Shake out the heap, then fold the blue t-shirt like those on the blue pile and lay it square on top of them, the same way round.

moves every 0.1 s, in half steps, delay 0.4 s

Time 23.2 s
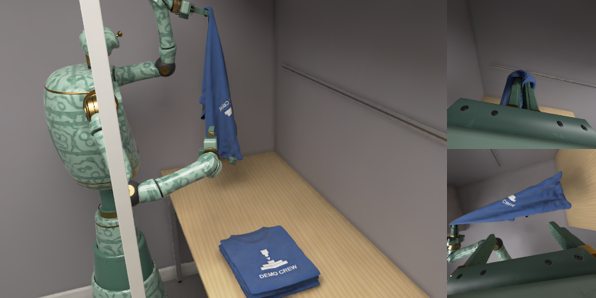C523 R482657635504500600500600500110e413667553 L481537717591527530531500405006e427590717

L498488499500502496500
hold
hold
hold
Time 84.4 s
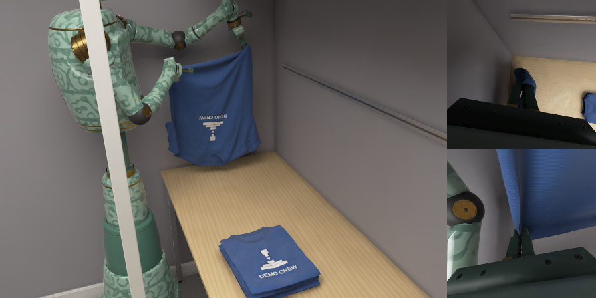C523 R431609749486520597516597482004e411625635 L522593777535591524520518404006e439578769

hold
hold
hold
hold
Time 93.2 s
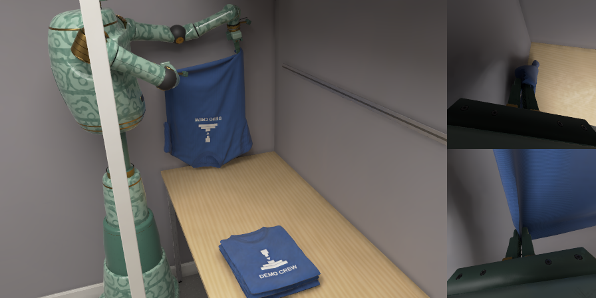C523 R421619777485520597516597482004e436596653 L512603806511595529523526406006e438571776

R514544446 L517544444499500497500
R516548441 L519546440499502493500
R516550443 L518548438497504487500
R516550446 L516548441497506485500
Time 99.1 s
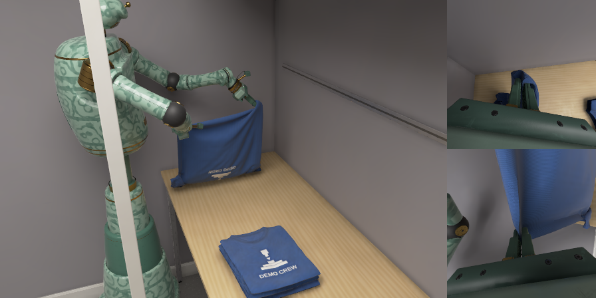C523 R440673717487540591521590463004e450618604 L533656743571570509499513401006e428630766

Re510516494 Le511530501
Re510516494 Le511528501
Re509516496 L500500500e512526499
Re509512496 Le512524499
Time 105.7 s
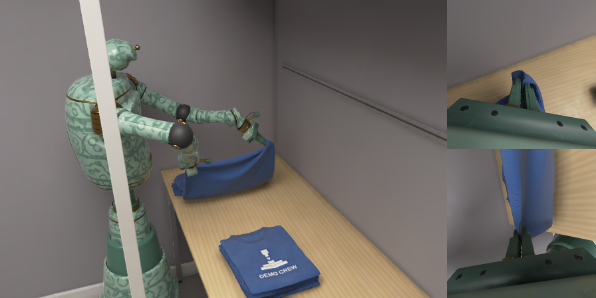C523 R450712685492563577527576440004e456631587 L544695710575566502479526406006e441667747

Re504504497 L500500500500502500500e507522504
R498502499e503504499 Le506516501
Re502504501 L499500502500500500500
hold
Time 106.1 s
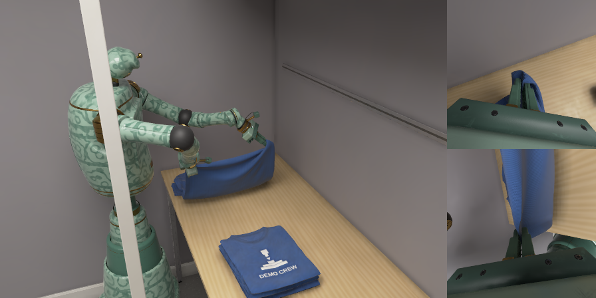C523 R450712685492563577527576440004e457633586 L544695710575566502479526406006e443673748

hold
hold
hold
hold
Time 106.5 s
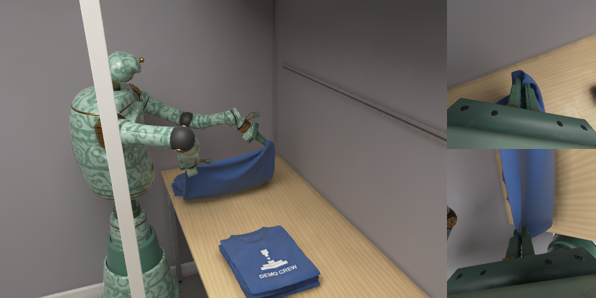C523 R450712685492563577527576441004e457633586 L544695710575566501479525406006e444676748

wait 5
R499500502
R498500504 L498498504
R497498505 L497498505 B501498499
R496498507 L495500509 B501497498
R495500506 L495500509 B502497498
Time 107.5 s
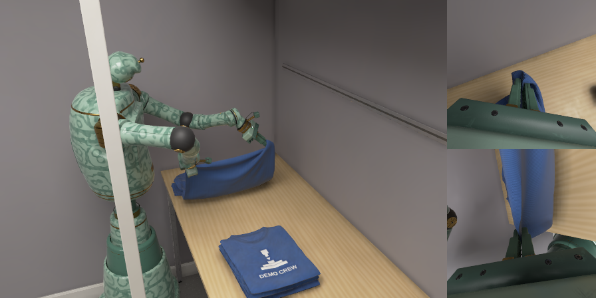C523 R450712685492563577527576441004e457633586 L544695710575566501479526406006e444676748

R493500510 L494498512500498500500 B502496498
R493500514500498500500 L494498517 B502495498
R493500514 L491500518 B503494497
R492498516 L489498521 B503493496
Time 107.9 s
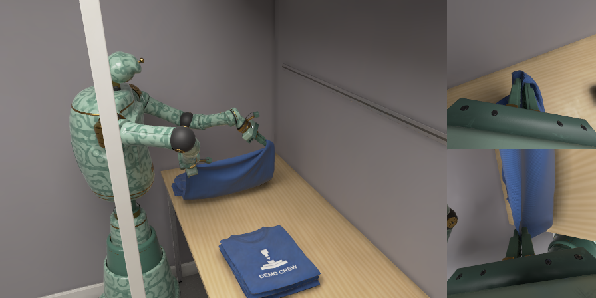C523 R450712685492563577527576440004e457634585 L544696710575566501479526406006e444677749

R491498518500498500500 L490500524500498500500 B503492496
R490500520 L489500526 B504491496
R488500523501498498500e508508520 L488498528500498500500 B504491496
R490498524e508508520 L487500529500498500500 B504491495
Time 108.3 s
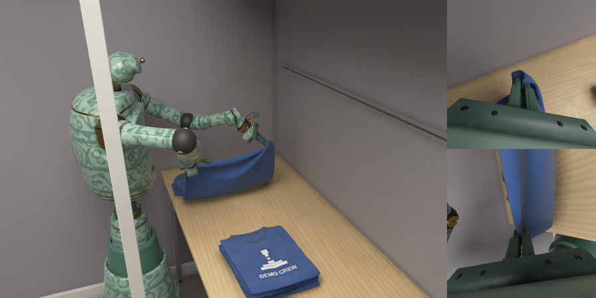C523 R450712686492563577526576440004e459636584 L544695710575566501479525406006e444678749

R486498527500498500500e508508520 L485500533500498500500 B505490494
R486500527 L486498536500498500500 B505488494
R486500527500498500500 L485498537500496500500 B505488494
R486500529500496500500 L483500538 B506488494
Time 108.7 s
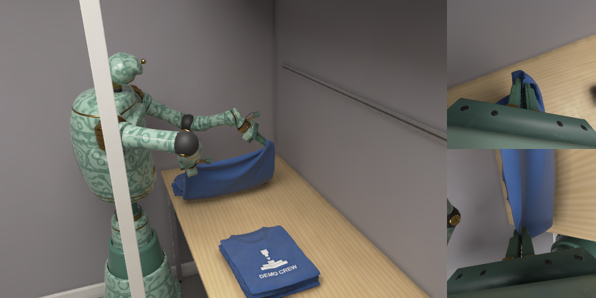C523 R450712686492563577527576441004e461638584 L544695710575566501479526406006e445680749

R484498532 L482498540500498500500 B506487494
R485498535500498500500 L485500544500498500500 B506486493
R483498534500498500500 L483500543500496500500 B506486493
R483498534501496498500 L481498542 B506486493
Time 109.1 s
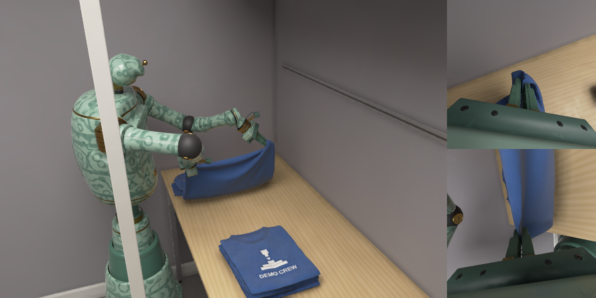C523 R450712685492563577527576441004e463639582 L544695710575566501479526406006e446681749

R484500537 L479500545500498500500 B506485492
R483500538500498500500 L480500548500496500500e479498541 B507485492
R482498536500498500500 L480500548 B507485492
R484498537500496500500 L482498549500496500500 B507484492
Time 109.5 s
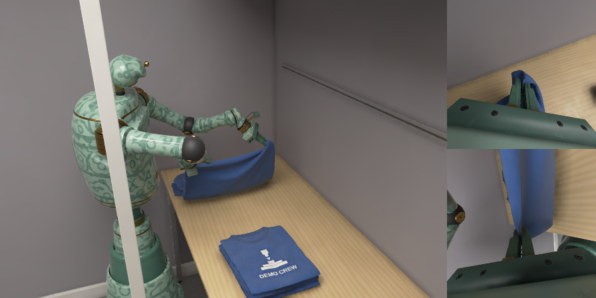C523 R450712685492563577527576441004e466642581 L544695710575566501479525406006e446683748

R480498539 L479498550 B507484492
R480500539500496500500 L478500547500498500500 B507484492
R481500537 L479498550500496500500 B507484492
R481498537500498500500 L479500550 B507484492
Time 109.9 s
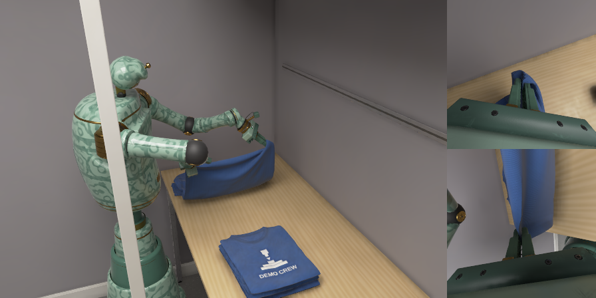C523 R451712685492563577527576441004e469645580 L544695710575566501479525406006e446683749

R483498538500498500500 L479500550500496500500 B507484492
R482500540500496500500e502498546 L479500550 B507484492
R481500537500496500500 L480498548500496500500 B507484492
R481498537 L479498550 B507484492
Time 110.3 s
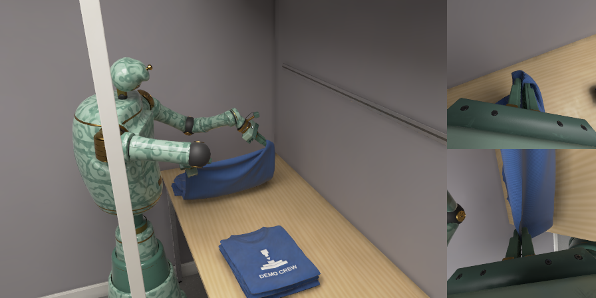C523 R450712685492563577526576441004e471647579 L544695710575566501479525406006e446682748

R484498537501498498500 L480500548500498500500 B507484492
R481498537501496498500 L481498546500496500500 B507485492
R482498536500496500500 L481500546 B507485492
R484500537 L481498546500498500500 B506485493
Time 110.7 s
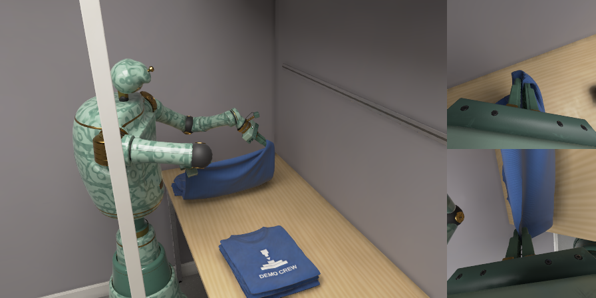C523 R450712685492563577526576441004e472647580 L544695709575566501479525405006e445680748

R485500535500498500500 L482500545500498500500 B506486493
R483498534 L480498544500496500500 B506486493
R484498532500496500500 L483498543 B506487493
R485498530 L485498539500498500500 B506487494
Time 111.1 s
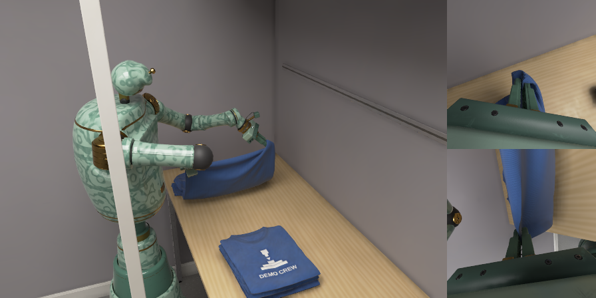C523 R450712685492563577527576441004e472648579 L544695709575566501479525406006e444678747

R486500529498498499500e494492535 L485500539500498500500 B506488494
R486498527499498497500e494490535 L485500535500496500500 B505488494
R486498527501498498500e494494530 L485498533 B505489494
R487500525500498500500e494500526 L486498531 B504490495
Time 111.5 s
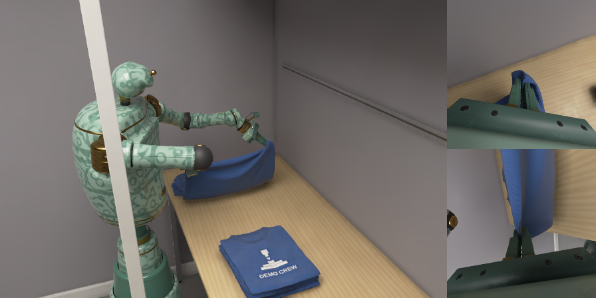C523 R450712685491563577526576441004e472648579 L544695709575566501479525406006e442673746

R488500523e494500521 L486498531500498500500 B504490495
R491498522500498500500 L486500529 B504491495
R491498518 L490498524500498500500 B504492496
R492500516500498500500 L491500522 B503492496
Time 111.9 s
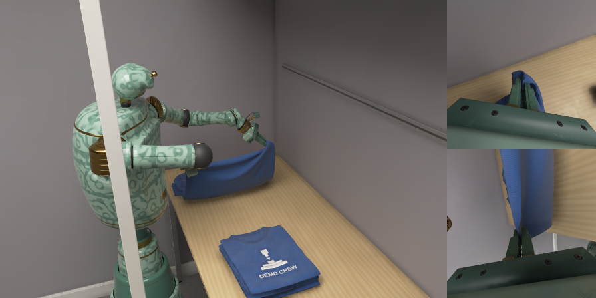C523 R450712685492563577527576441004e471647580 L544695709575566501479525406006e440669745

R492500516 L492500521 B503493497
R493498514 L491498518500498500500 B503494497
R492498512 L494498517 B502495497
R495500509 L494500512 B502496498
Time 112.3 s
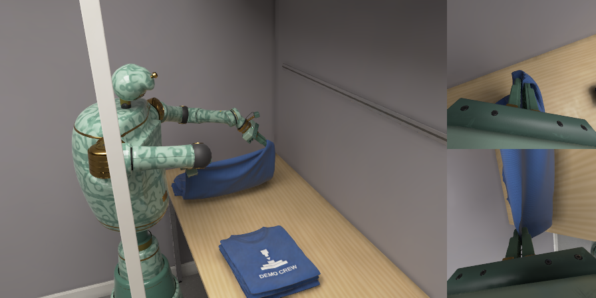C523 R451712685492563577526576441004e471647579 L544695709575566501479525406006e439665744

R496500507500498500500 L495498511 B502497499
R497500505 L496498507 B501498499
R496498503 L498500504 B500498499
R496498503 L499498502
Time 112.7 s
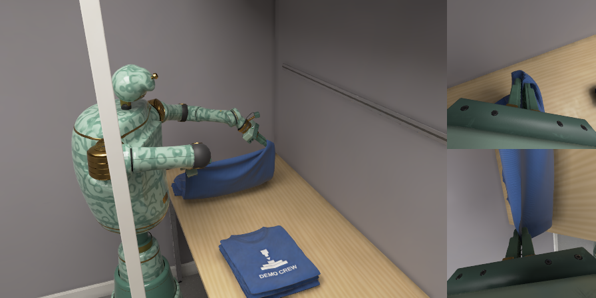C523 R450712685492563577526576441004e470647579 L544695709575566501479525406006e439661743

hold
R500500500
hold
hold
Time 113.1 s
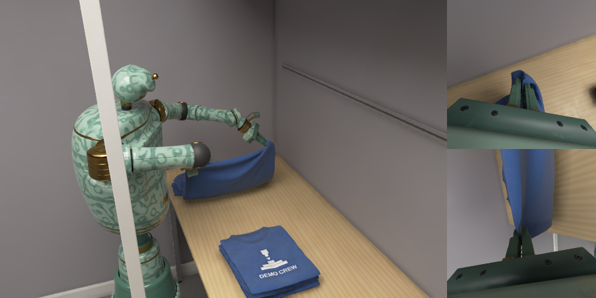C523 R450712685492563577527576441004e470646579 L544696709575566500478525406006e439660743

L498498499
hold
hold
hold
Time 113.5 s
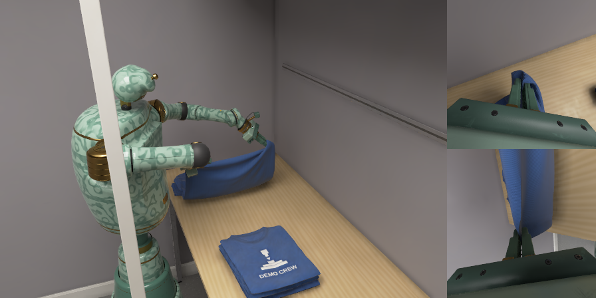C523 R450712685492563577527576441004e470646579 L544695709575566500478525406006e439660743

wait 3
R503510490e502518487 L503508490
R506522479e504536471 L505518480
R511534465e504552457 L508532466
R513542457e502550452 L511542456
R515548454 L516546452
R513548453 L516546452
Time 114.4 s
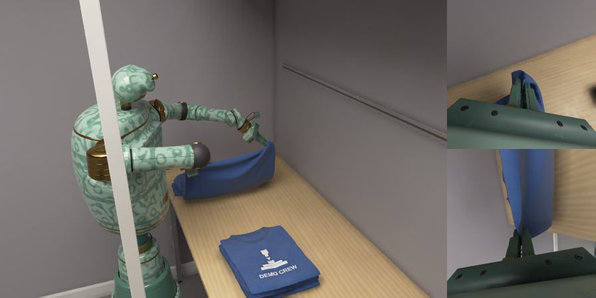C523 R451714684492563577527576441004e470650576 L544697708575566500478525406006e440663741

R514548455 L514546451
R513546457 L513548453
R513544457 L514546451
R515542458 L514546451
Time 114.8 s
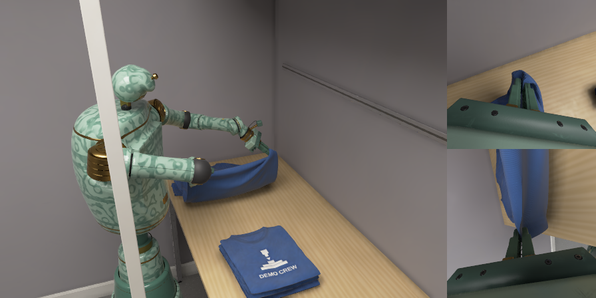C523 R454723675492563577527576441004e470660566 L547706699575566500478525406006e444675734

R514542460496498500500 L514546451500500500500
R513542462492498498500 L514548451501500503500
R512544463487500498500 L515546454504502506500
R511544461484500496500 L514546451503504508500
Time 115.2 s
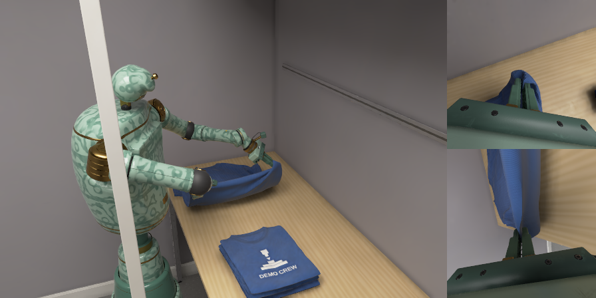C523 R457733665492563577527576441004e470665559 L550716688575566500478525406006e448684725

R511542461482500495500 L515546449503504508500
R511542465479500496500 L515544449503504508500
R510538467479500496500 L514544451503504508500
R511536465479500496500 L513546453503504508500
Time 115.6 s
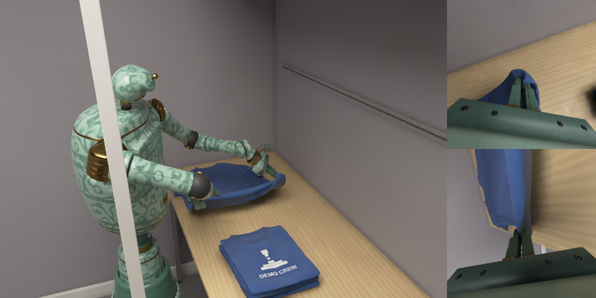C523 R460743657492568573528572436004e470664558 L554726678573569501477526406006e453691714

R510532467483500498500 L513548453503504508500
R509526469487500498500e501500503 L511548452503504508500
R509522469492500498500e498514481 L512548454
R506520470e497520471 L512550454
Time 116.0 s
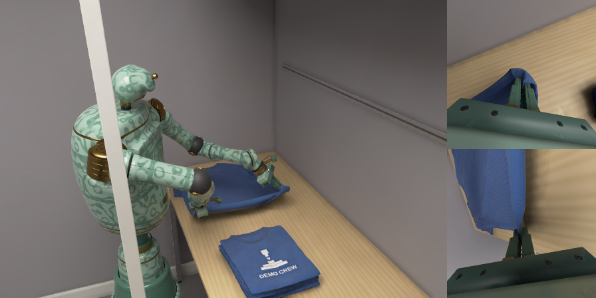C523 R462751649494578563529561427004e471661561 L557737668568573500472526407006e458694703

R507518472e497520471 L512552454
R506516474e496518473 L512550459
R505512480e496514478 L509540469
R505506485e497508485 L506526476
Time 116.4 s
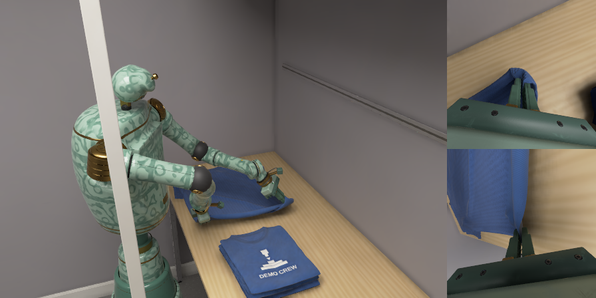C523 R464757643495582556530555422004e471662559 L560748658565576500469526408006e463696692

R502504492e498504490 L502514487
L500504496
hold
hold
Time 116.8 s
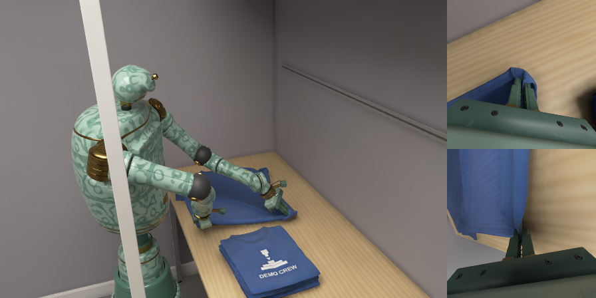C523 R466760638495582556530555422004e470665555 L563757650565576500469526408006e466696684

hold
hold
hold
hold
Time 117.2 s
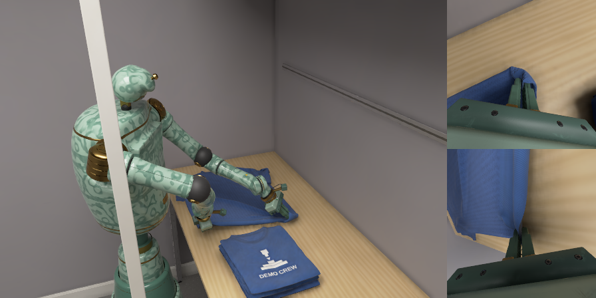C523 R466761637495582556530555422004e470666554 L563759649565576500469526408006e466696681

R498500499500500500524 L500500500500500500527
hold
hold
hold
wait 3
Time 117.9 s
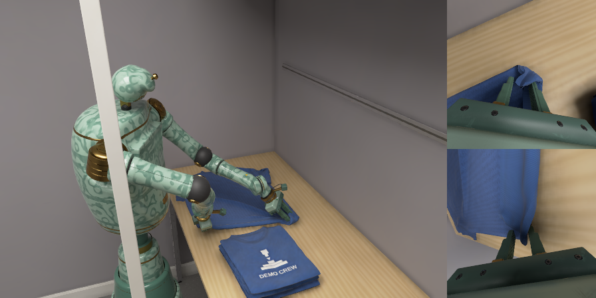C523 R466760637495582557530555422028e470666554 L563759649565576500469526408033e466696681

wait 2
R501486489 L490486502
R502468479 L480470503
R502448470 L470450502
R502436465498500499500 L462438499
R504432475493500496500 L457432496497496505500
R505438487487502495500 L455430491493492510500e486504522
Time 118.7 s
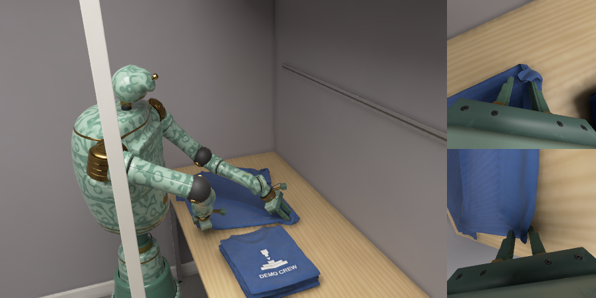C523 R466757635495582557530555422028e471664550 L561756649565576500469526408033e464697684

R504442496481502493500 L453430483490490515500
R507446499479504492500 L453432478488490519500
R511450501477504493500e510430547 L453432474487488520500
R515456501475504492500e506424555 L454432472487488520500
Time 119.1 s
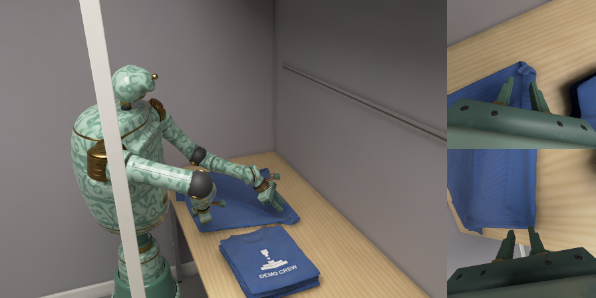C523 R467744630497585552531551419028e473653544 L552742648563578499471522407033e459699691

R518460505478504491500 L454434468488488519500
R519464507478504491500e498454544 L456438464488488519500
R517474506481504493500e498476530 L464450466490490515500
R513484505488502494500e498492521 L475464474495492511500
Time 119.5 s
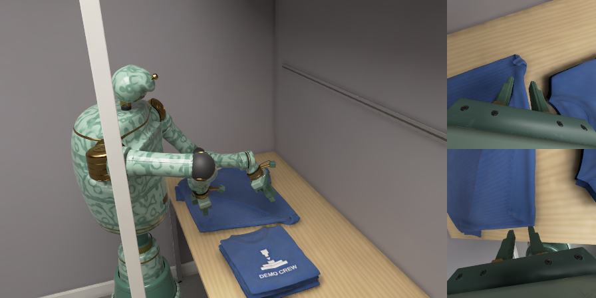C523 R469734630503592540531537412028e475642549 L543729643553585497476511404033e459700690

R507490504 L488480485
R502496501498500499500 L496490494498498504500
L498498499499500502500
hold
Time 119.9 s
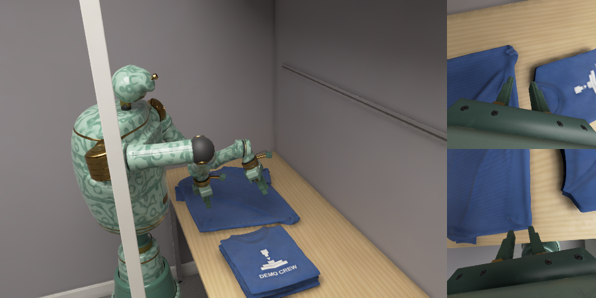C523 R473727631510596525530521407028e475632559 L534717636543590494483501401033e460701679

hold
hold
hold
R501500498
hold
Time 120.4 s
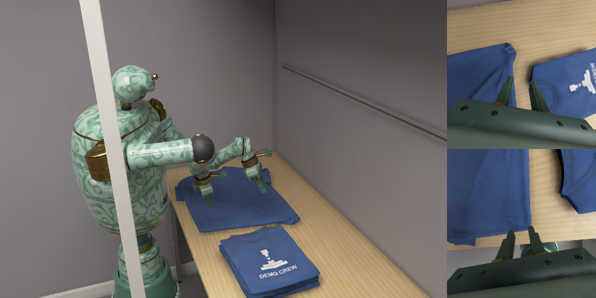C523 R473727631510596524530520407028e475632559 L534716636542591493484500401033e460701678

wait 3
R502500496 B499501501
R504500493500502500500 B498502503
R504498488 B498502505
R505498485500502500500 B497503506
R509500482500504500500 B496504508
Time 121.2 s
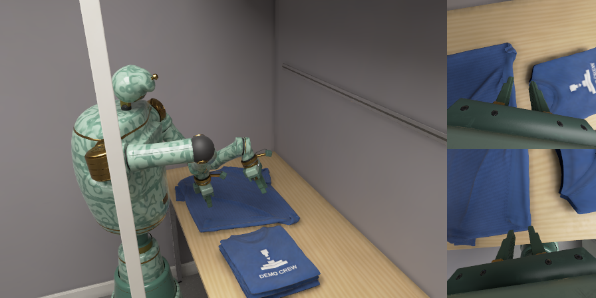C523 R474727631510596524530520407028e475632559 L534716636542591493484500401033e460701678

R511500479500504500500 B495505509
R510500476500504500500 B494506511
R512500472500506500500 B493507512
R514498469500506500500 B492507513
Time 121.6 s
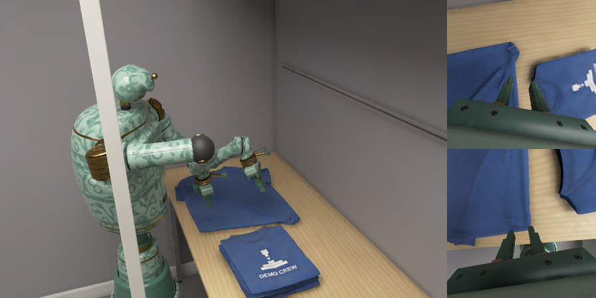C523 R474727630510596525530521407028e475631559 L532716640542591494486500401033e458701681

R515498465500506500500 B492508514
R516500463500506500500 B491508516
R518500460500506500500 B491509517
R519500458498508499500 B490510518
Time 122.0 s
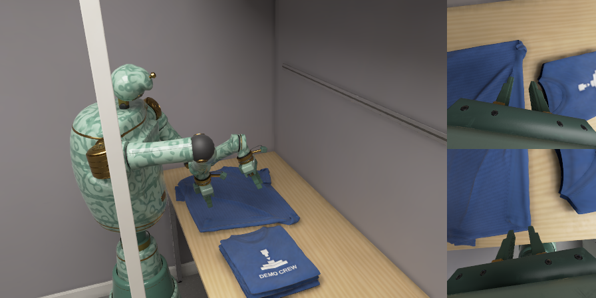C523 R474727631510596525530521407028e475631560 L529716647542591495489500401033e454701685

R520498456498508499500 B489510519
R521498455500508500500 B489510520
R523500451500508500500 B489511520
R524500449500508500500 B488512521
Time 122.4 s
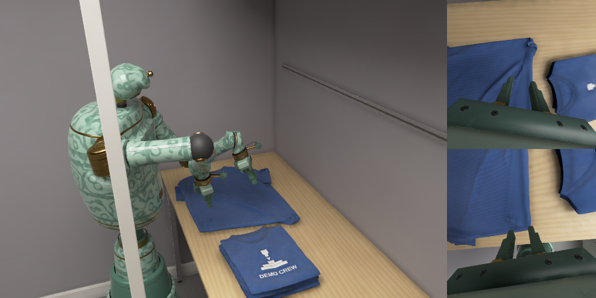C523 R474727630510596525530521407028e474630560 L524716657542591497493500400033e448701691

R523500451500508500500 B488512521
R521500450500508500500 B488511522
R523500446500508500500 B488511522
R524498447500510500500 B487512522
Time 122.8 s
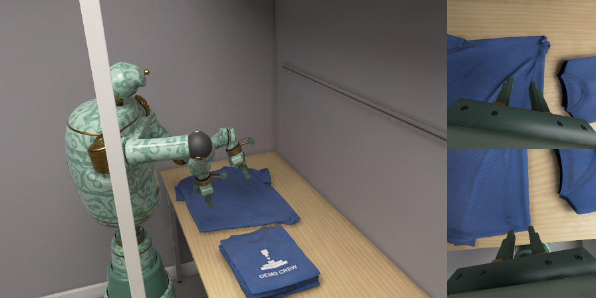C523 R474727630511596525530521407028e473629561 L516716672542591500500500400033e437701701

R524498449497510501500e492488462 B487512523
R522500448497508501500e491488460 B488512523
R524500447500508500500e490492457 B488512522
R524500447500510500500 B488512521
